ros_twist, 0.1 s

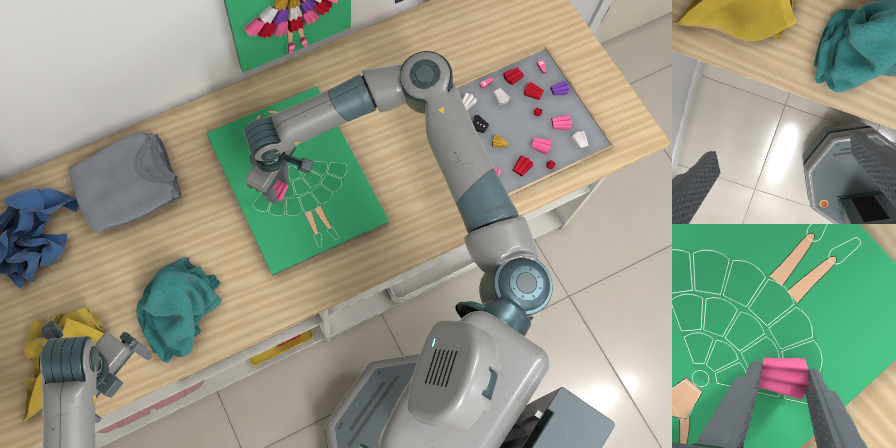R 638 -215 878, -1 0 -100, -12 99 0, 43. L 561 324 1103, 0 0 -100, 0 -100 0, 128. Base. Camera 118 228 2479, 21 -27 -94, -81 -59 -1

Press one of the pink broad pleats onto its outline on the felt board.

right_twist: {linear: {x: 0.035, y: 0.048, z: -0.061}, angular: {x: 0.00, y: 0.01, z: 0.16}}
right_gripper: {position: 0.037}
left_twist: {linear: {x: 0.000, y: 0.003, z: -0.001}, angular: {x: 0.00, y: 0.00, z: 0.00}}
left_gripper: {position: 0.128}
cmd_vel: {linear: {x: 0.000, y: 0.000}, angular: {z: 0.00}}
